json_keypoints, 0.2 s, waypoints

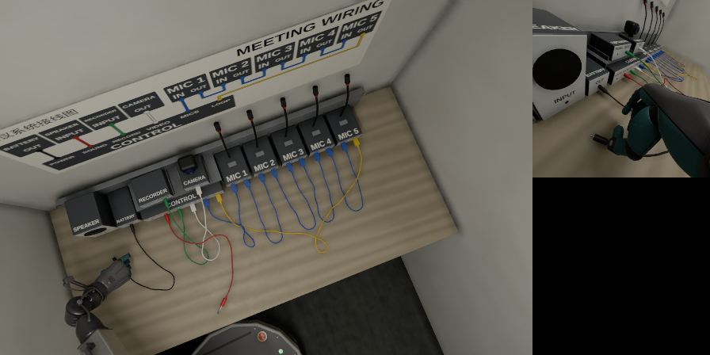R 732 121 56, 34 6 -94, 22 -98 2, 9, tips 18 28 104, 18 67 105, 7 36 87, -8 31 78, -18 32 70. Base. Camera 560 -367 1404, 17 -7 -98, -42 -91 0
{"arm": {"points": [691.3, 113.7, 168.8, 728.4, 135.0, 55.8, 734.8, 106.9, 56.2], "thumb": [17.6, 27.8, 103.9], "index": [17.6, 67.4, 105.1], "middle": [6.7, 35.6, 86.7], "ring": [-8.5, 31.1, 78.2], "little": [-18.3, 32.3, 70.0]}, "base": [0.0, 0.0, 0.000]}

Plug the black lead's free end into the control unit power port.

{"arm": {"points": [684.8, 126.3, 146.8, 721.2, 149.8, 34.0, 728.3, 122.1, 34.2], "thumb": [17.4, 27.6, 103.9], "index": [17.4, 68.2, 105.1], "middle": [6.6, 35.8, 86.9], "ring": [-8.5, 31.0, 78.0], "little": [-18.1, 32.2, 69.9]}, "base": [0.1, 0.0, 0.000]}
